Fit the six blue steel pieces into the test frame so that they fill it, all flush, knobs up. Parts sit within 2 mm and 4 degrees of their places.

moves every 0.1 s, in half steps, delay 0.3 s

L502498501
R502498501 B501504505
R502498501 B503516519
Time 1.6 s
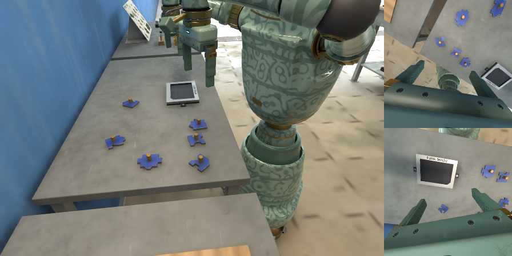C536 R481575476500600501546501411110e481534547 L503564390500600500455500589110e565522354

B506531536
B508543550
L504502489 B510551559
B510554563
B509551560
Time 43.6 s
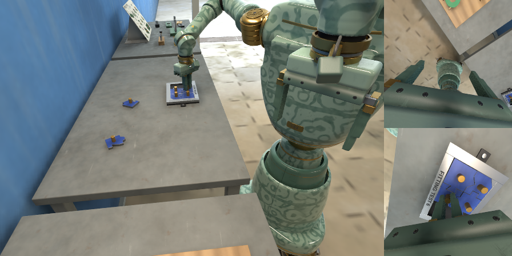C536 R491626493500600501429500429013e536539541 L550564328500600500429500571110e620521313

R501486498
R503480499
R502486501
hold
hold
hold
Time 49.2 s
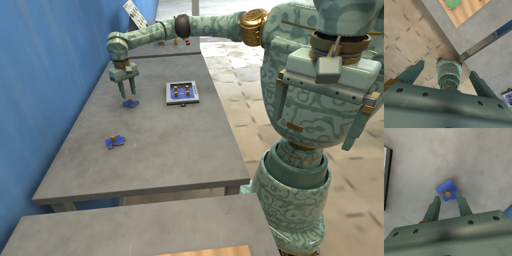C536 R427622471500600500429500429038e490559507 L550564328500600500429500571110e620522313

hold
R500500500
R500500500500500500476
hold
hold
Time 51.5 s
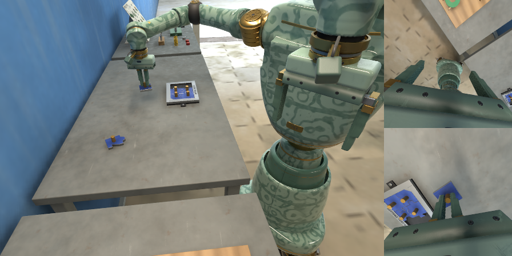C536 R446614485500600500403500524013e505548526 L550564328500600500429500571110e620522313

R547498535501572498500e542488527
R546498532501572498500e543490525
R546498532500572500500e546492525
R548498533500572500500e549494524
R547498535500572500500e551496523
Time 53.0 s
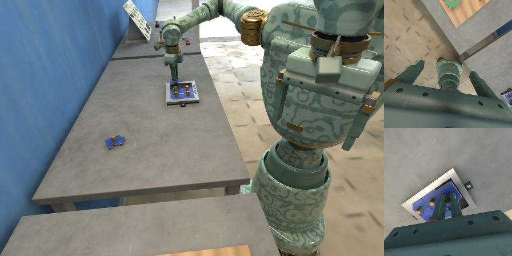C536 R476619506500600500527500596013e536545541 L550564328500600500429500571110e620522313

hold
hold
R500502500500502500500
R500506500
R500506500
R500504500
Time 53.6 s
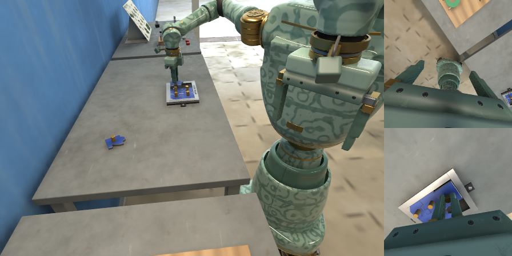C536 R476621506500600500527500596013e536545541 L550564328500600500429500571110e620522313

R500504500
R502504501
R502504501
R501506498
R501506498
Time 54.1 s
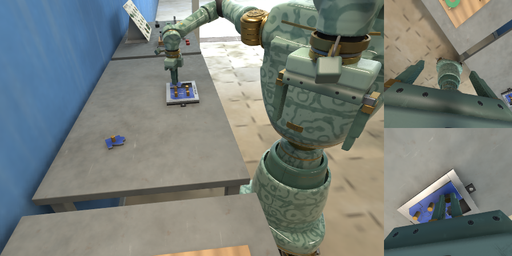C536 R476624506500600500528500596013e535546541 L550564328500600500429500571110e620522313

R502506501
hold
R502502501
hold
hold
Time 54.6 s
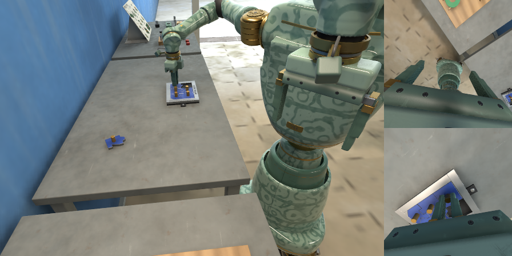C536 R476625506500600500528500596013e534546541 L550564328500600500429500571110e620522313

R502504501500500500511
hold
hold
hold
R500494500498500499514
R500488500
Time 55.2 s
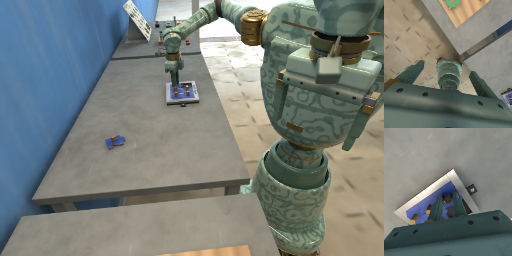C536 R476626506500600500528499596024e534546541 L550564328500600500429500571110e620522313

R500478500e508500502
R500464500e510496503
R495462488500498500500
R487472467500496500500
R473484440500494500500
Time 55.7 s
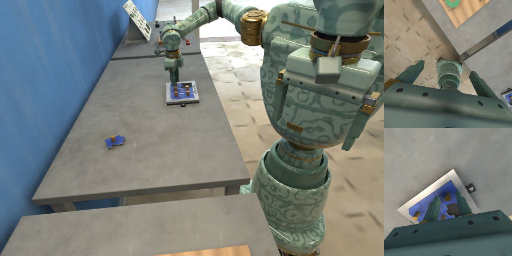C536 R476621506500600500528500596038e536546541 L550564328500600500429500571110e620522313

R458494413500492500500
R450498396500490500500e406522459
R446498387500488500500e400528446
R447498385500488500500
R449500386500490500500
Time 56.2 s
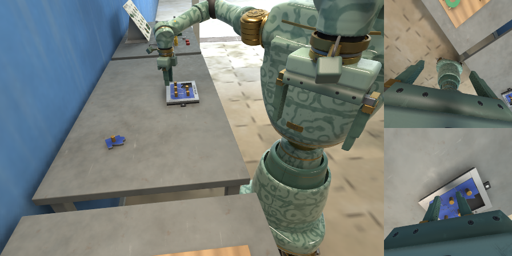C536 R467617487501600500522500598038e519547535 L550564328500600500429500571110e620521313

R447498385499490502500
R447498385499488502500
R447500385499488502500
R447500385499488502500e438516396
R444498386499488502500
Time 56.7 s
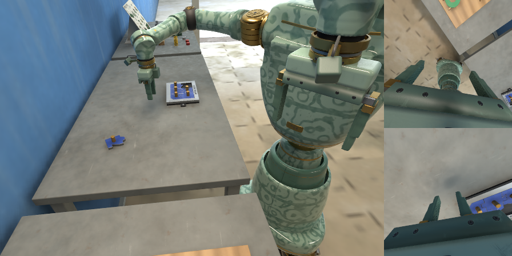C536 R452617455501600500511500599038e494554513 L550564328500600500429500571110e620522313

R446496387499490502500
R448498388499490502500
R447498390499488502500
R451500402499490502500
R461502421498492503500
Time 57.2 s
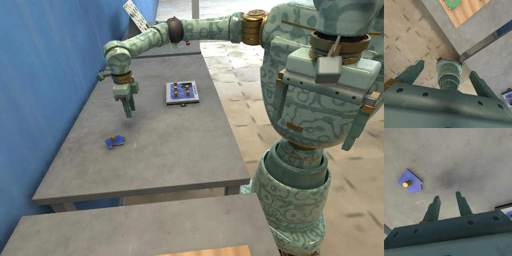C536 R437617423501600500500500600038e479558481 L550564328500600500429500571110e620522313

R471504446500494504500
R483504474
R491502492
hold
R499500502
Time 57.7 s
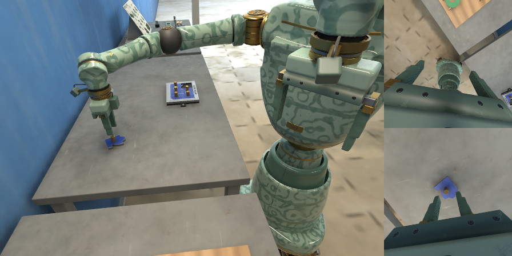C536 R428618404500600501494499600038e479558454 L550564328500600500429500571110e620522313

hold
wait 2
R501504503
R501512503
R500524500
R500532500
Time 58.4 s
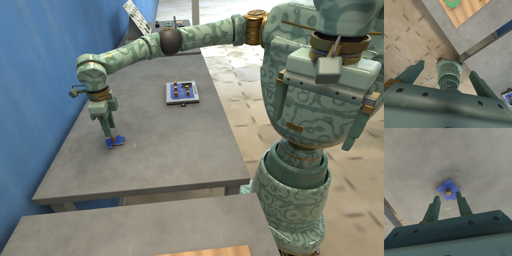C536 R427618404500600500494500600038e479559454 L550564328500600500429500571110e620522313

R500532500
R502526501498500499486
R501514503
R499506502
R500502500
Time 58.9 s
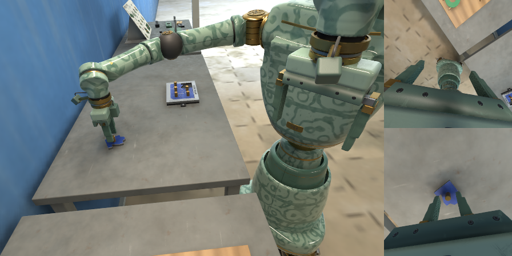C536 R427626404500600500494500600038e480563453 L550564328500600500429500571110e620522313

hold
R502498501502500501476
hold
hold
hold
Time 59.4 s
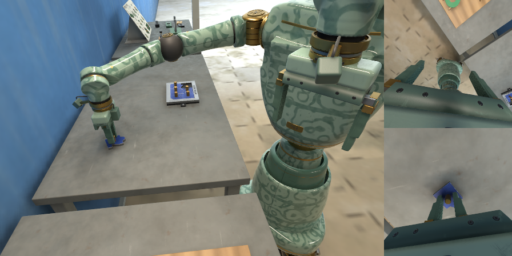C536 R427628404500600500494500600013e480563453 L550564328500600500429500571110e620522313

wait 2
R502492501
R501480503
R505462508498504499500
R512450519498510499500
R528448547500524500500
R542456574500538500500
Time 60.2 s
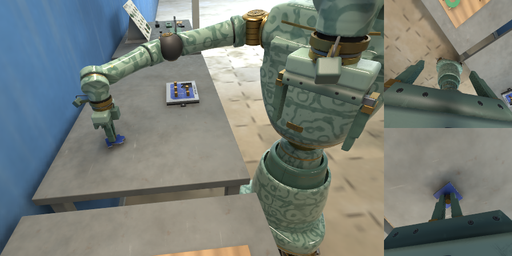C536 R427625404500600500494500600013e479561455 L550564328500600500429500571110e620522313

R555470595500550500500
R564486608501558498500
R568494610499562497500
R568496612500562496500
R568498612502560497500
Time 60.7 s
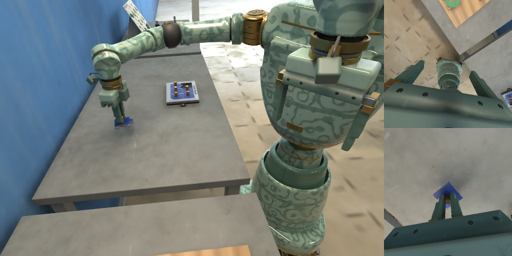C536 R437615422499600500527501596013e480558485 L550564328500600500429500571110e620522313

R568498612501562498500
R568498612501562498500
R567498614501562498500
R567498611501562498500
R567498611499562497500e599470579
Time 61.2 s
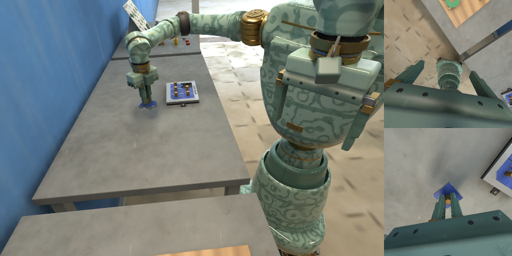C536 R456615452499600500576501565013e496553517 L550564328500600500429500571110e620522313

R567498611499560497500e607478570
R567498611501560498500e613480560
R565500610501560498500e620482552
R562500604500558500500e618486540
R553504587500548500500e598492523
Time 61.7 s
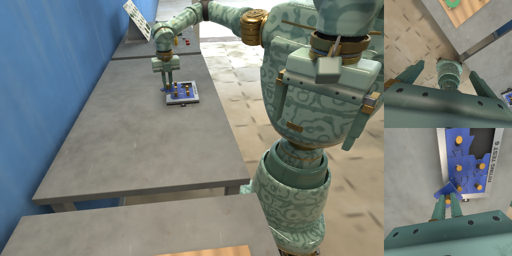C536 R474615482500600500599500513013e525545538 L550564328500600500429500571110e620522313

R541508568501538498500e574498513
R525516540501524498500
R511522520500510500500
R502522508
R502518501
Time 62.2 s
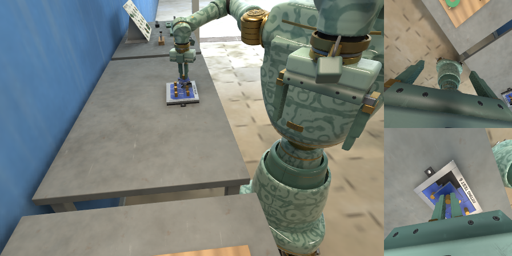C536 R489616506500600500595500468013e549544544 L550564328500600500429500571110e621521313

R501510498
R500504500
hold
hold
hold
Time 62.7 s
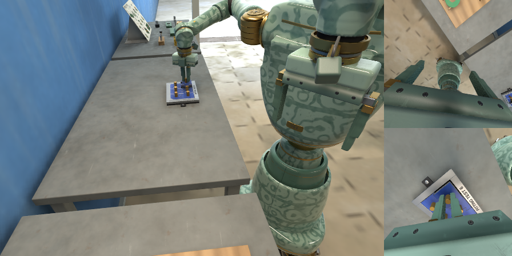C536 R489622507500600500594500466013e548546544 L550564328500600500429500571110e620521313

R502498501500502500500
R502502501500504500500
R502504501
R502504501
R502504501
R500504500
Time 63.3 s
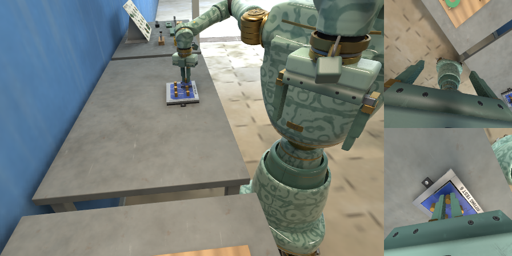C536 R489623507500600500593500464013e548546544 L550564328500600500429500571110e620521313

R500504500
R500506500
R500506500
R500504500
R502502501
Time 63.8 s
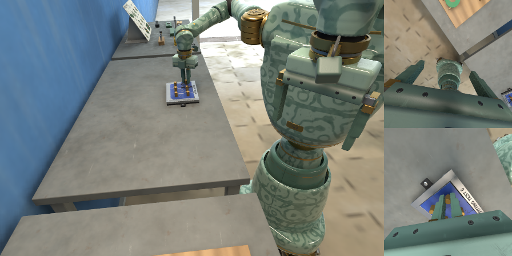C536 R489624507500600500593500464013e548547544 L550564328500600500429500571110e620521313

R502502501
hold
hold
R500502500500500500511
hold
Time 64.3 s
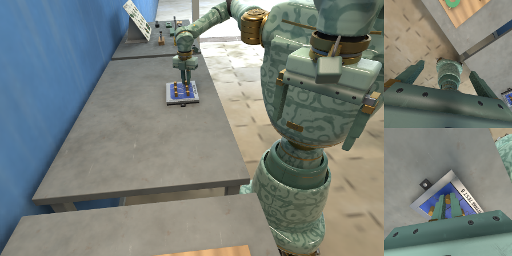C536 R489626507500600500593500464013e548547544 L550564328500600500429500571110e620521313

hold
hold
R503496499500500500514
R503492499
R502478501
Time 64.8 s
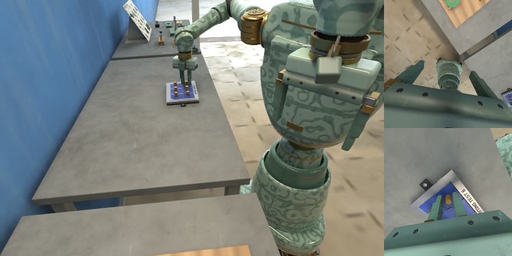C536 R489626507500600500593500464024e547547544 L550564328500600500429500571110e620521313

R500460500
R500446500e512486500
R500438500
R502434501500500500540
R503436499500500500540
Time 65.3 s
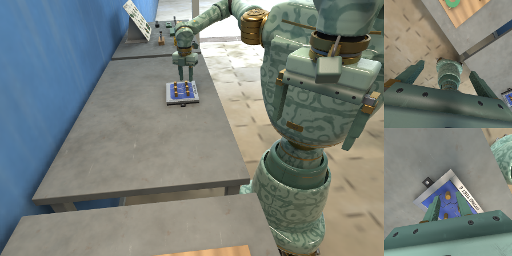C536 R489618507500600500593500464038e549544544 L550564328500600500429500571110e620521313

R500440500500500500540
R500450500498500499532
R502464501
R502480501
R500492500
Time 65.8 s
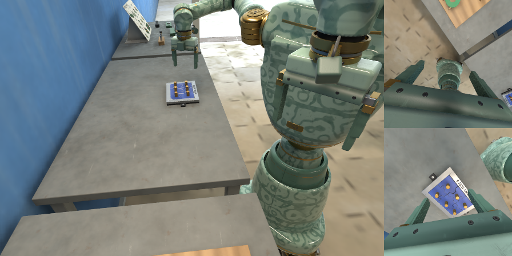C536 R489601507500600499593500464110e552538543 L550564328500600500429500571110e620521313

hold
hold
hold
hold
hold
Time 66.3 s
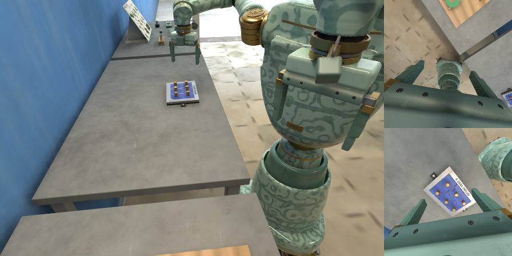C536 R489598507500600499593500464110e553536543 L550564328500600500429500571110e620521313

hold
hold
hold
hold
hold
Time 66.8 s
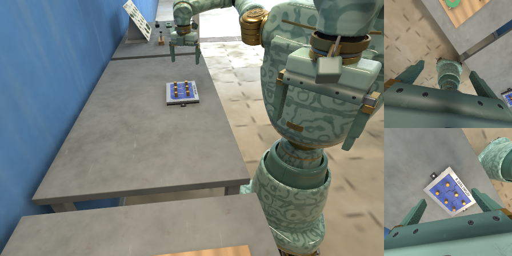C536 R489599507500600499593500464110e553536543 L550564328500600500429500571110e620521313

done
